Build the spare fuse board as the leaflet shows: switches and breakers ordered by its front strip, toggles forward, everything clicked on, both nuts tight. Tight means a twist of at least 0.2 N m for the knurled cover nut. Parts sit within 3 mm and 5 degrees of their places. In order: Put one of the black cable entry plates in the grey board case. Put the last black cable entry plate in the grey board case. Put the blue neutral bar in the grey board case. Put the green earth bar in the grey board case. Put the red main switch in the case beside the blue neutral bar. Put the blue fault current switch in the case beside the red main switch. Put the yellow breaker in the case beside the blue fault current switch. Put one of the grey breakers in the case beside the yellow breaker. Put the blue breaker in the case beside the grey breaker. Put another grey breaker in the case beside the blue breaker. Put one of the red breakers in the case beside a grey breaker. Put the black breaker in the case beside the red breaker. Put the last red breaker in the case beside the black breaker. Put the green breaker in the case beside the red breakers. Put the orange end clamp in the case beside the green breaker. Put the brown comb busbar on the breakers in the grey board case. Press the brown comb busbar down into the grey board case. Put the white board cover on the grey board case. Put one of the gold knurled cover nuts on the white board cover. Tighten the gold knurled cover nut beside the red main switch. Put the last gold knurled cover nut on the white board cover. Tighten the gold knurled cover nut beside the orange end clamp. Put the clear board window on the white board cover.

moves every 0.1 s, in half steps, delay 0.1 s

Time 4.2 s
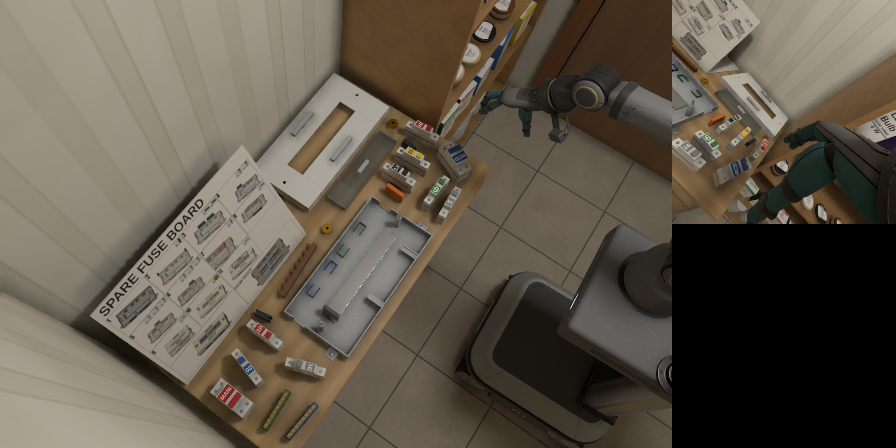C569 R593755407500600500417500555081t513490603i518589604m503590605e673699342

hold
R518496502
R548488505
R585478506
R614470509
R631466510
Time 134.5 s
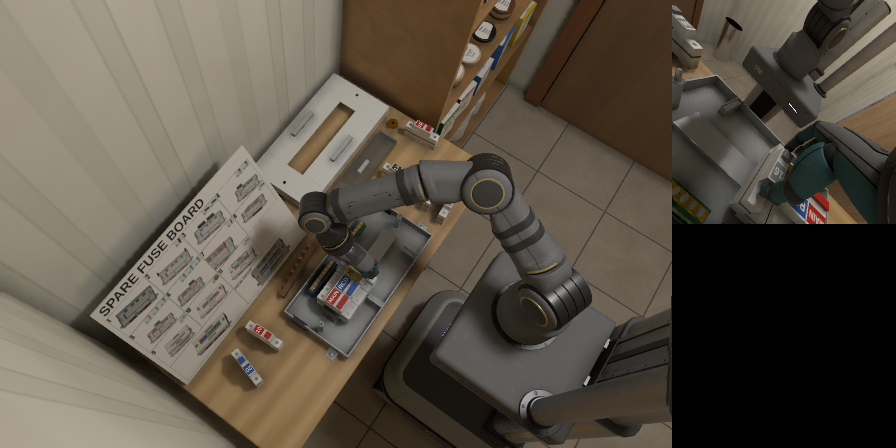C569 R521801343500600501581500441026t513512604i513564605m505538553e572728360

R500522500
R500522500
R500524500
R500526500
R499524501
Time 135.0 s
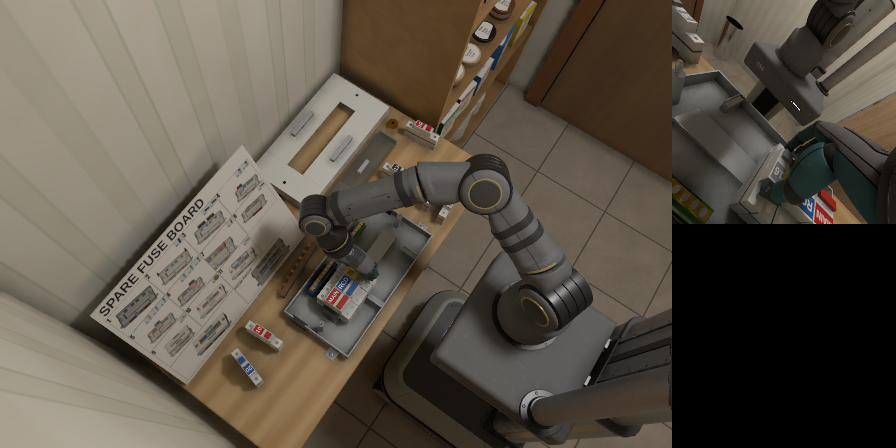C569 R521804343500600501581500441026t513512604i513564605m505538553e571730360

R499516501
R499504501
R499492501
R499490501
hold
hold
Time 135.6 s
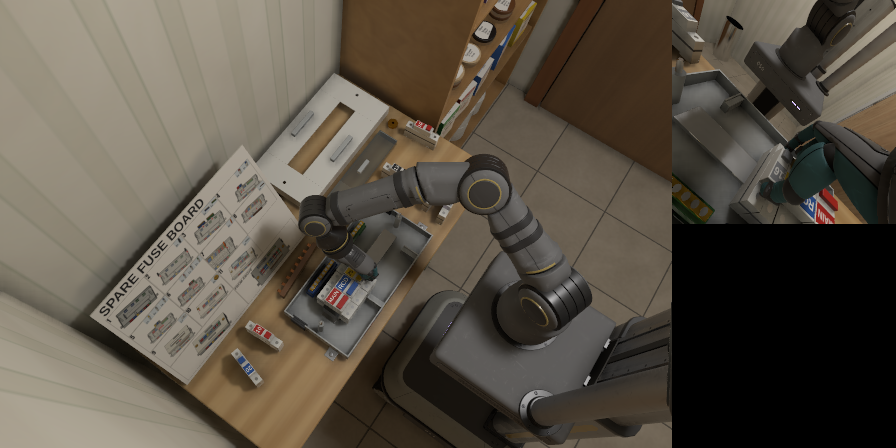C569 R521804343500600501581500441026t513512604i513564605m505538553e571729360

hold
Rt501513498i501487498
Rt500504500i500495500
Rt500499500i500501500
Rt500498500
Rt500498500i500501500
Rt500498500i500502500
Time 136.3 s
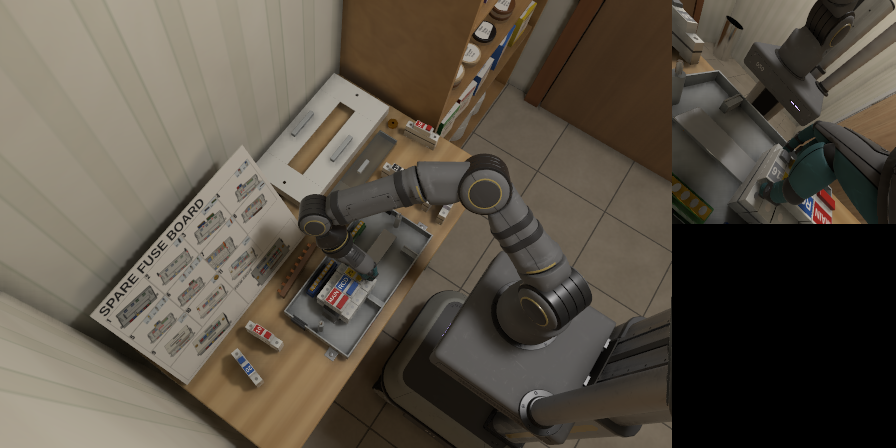C569 R521803343500600501581501441029t513511605i513567605m505538553e571729360

Rt500495500i500506500m500500501
Rt500494500i500507500m500499505
Rm500498506
Rm500499506
R501494501m500500505
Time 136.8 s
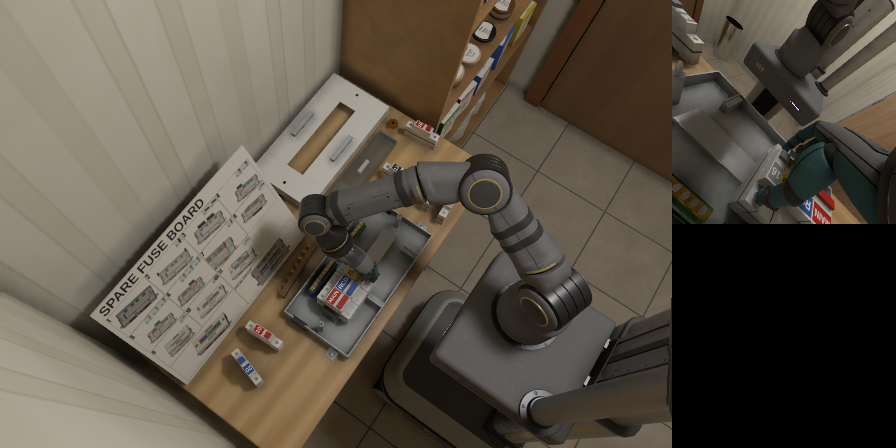C569 R521803343500600501581501441038t513505605i513574606m505536558e571729360

R501468501500502500500
R500440500500510500500
R490428493500532500500m500500501
R478432482500556500500m500500501
R464446470500574500500
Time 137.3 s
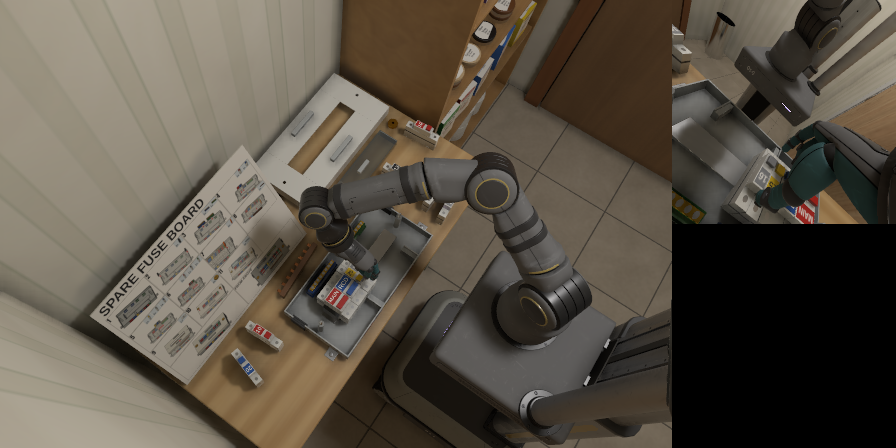C569 R520795342500600501575501434039t513504605i513574605m505536562e573726359

R456462461499582499500
R449474457497586500500
R447482454499588501500
R444488454499588501500
R445492452499588501500
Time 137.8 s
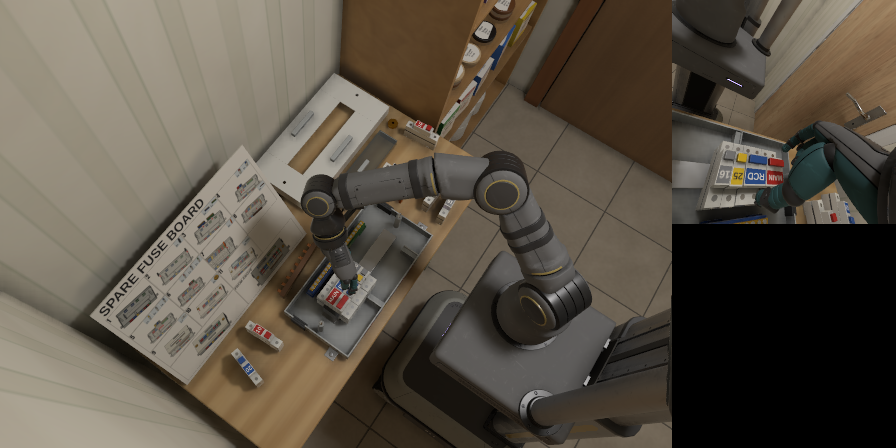C569 R511789335501600501529501404039t513504605i513574606m505537562e576722357

R443496452499588501500
R444498454499590501500
R443500452499590501500
R444500451500590503500
R444500451500588503500
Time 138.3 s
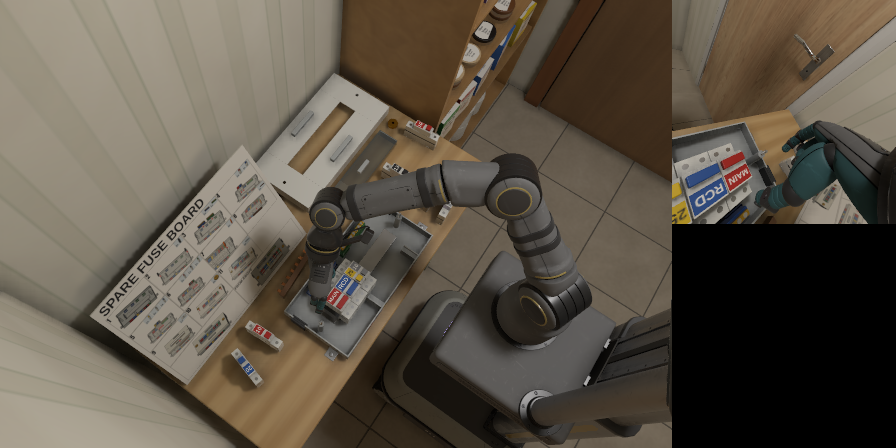C569 R500788325501600500470501405039t513504605i513574606m505537562e578716353

R444500454500588503500
R444498454500588503500
R444500454501588501500
R444500451501588501500
R444500451501588501500
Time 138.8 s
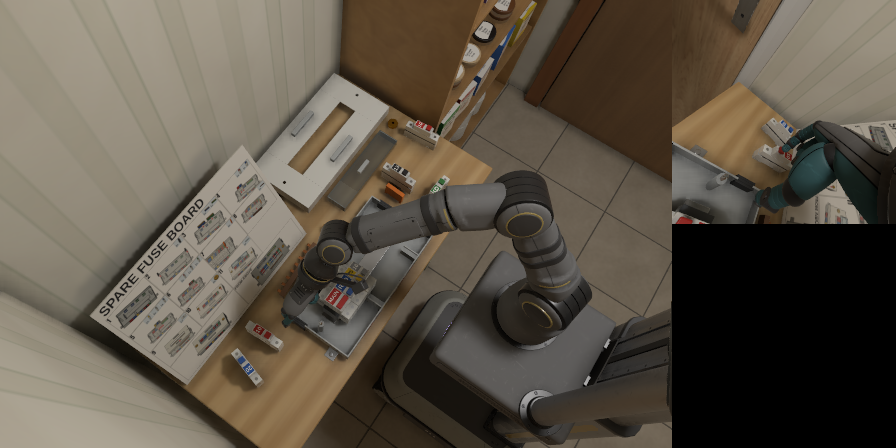C569 R489788316502600501421502438039t513504605i513574606m505537562e579710342

R444498451500588503500
R444496451500588503500
R443496449501588504500
R441496451501588504500
R441498451504590504500
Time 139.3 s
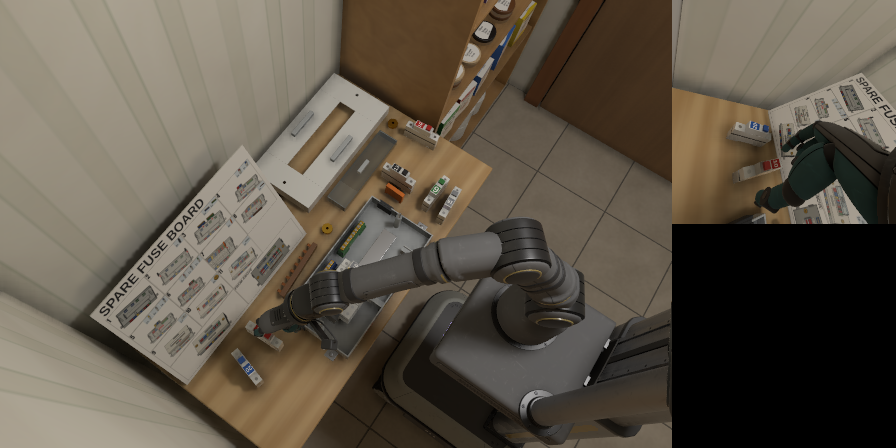C569 R478789306503600499400503493039t513504605i513574606m505537562e574708322

R441500451504590504500
R443504452504590504500
R444512454506588503500
R451524458506588503500
R460536466504584502500
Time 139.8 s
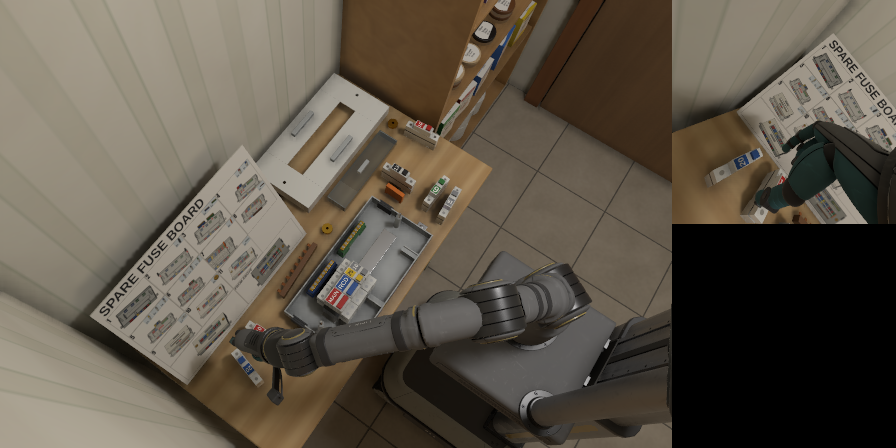C569 R467790297502600499414502551039t513504605i513574606m505537562e566718301

R477532475503562503500
hold
hold
hold
R499500501
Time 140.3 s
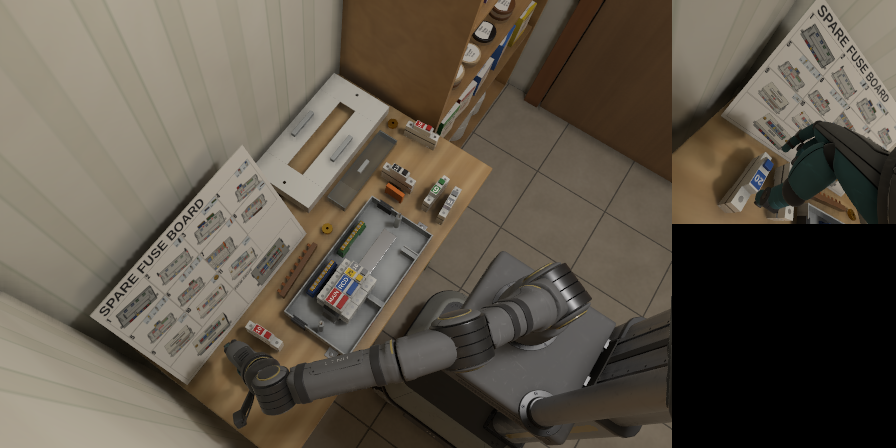C569 R463795293500600500435500576039t513504605i513574606m505537562e557734293

hold
hold
hold
R503522503500502500500
R503544503
R503558503499502499500
